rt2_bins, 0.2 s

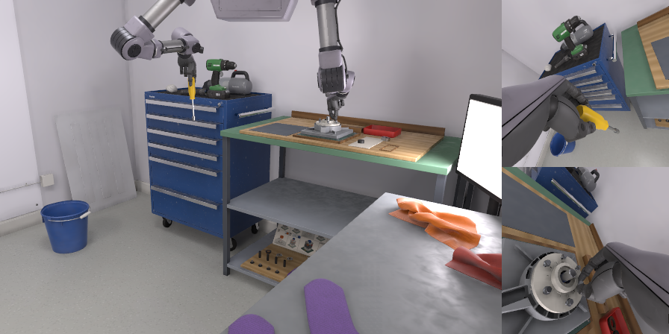R 430 -296 947, 21 -13 -97, 89 44 13, 0, tips 15 38 124, 21 57 125, 5 45 65, -12 42 57, -28 39 52. L 321 361 1088, 0 0 -100, -98 -17 0, 20, tips 15 -28 124, 22 -63 125, 5 -62 125, -12 -43 56, -28 -40 50. Base. Camera -1446 -301 1243, 94 20 -29, 21 -98 1

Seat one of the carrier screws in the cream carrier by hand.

0 129 127 129 138 137 128 255 128 128 128 128 128 128 128 128 128 128 128 128 128 128 128 128 128 128 128 128 128 240 128 128 128 128 128 128 128 128 128 128 128 128 128 128 128 128 128 128
